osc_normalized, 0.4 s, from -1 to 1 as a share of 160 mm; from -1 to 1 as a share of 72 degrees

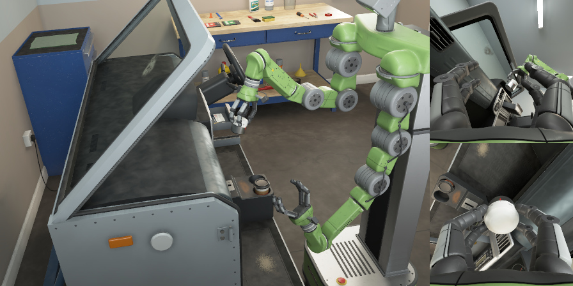R 546 -104 657, 31 8 -95, 70 66 29, 43, tips 19 -29 146, 18 30 146, -18 31 146, -18 -31 146. L 440 184 490, 46 -25 85, -85 -40 34, 80, tips 18 48 146, 18 -48 147, -18 -48 146, -18 48 146. Camera 869 1418 1429, -12 -86 -49, -98 17 -5

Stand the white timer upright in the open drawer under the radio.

[0.128, -0.683, 0.024, -0.063, 0.045, 0.269, 0.55, 0.000, 0.000, 0.000, 0.000, 0.000, 0.000, 0.000, 0.000, 0.000, 0.000, 0.000, 0.000, -0.001, -0.003, 0.001, 0.000, 0.000, 0.000, -0.26, 0.000, 0.000, 0.000, 0.000, 0.000, 0.000, 0.000, 0.000, 0.000, 0.000, 0.000, 0.000]
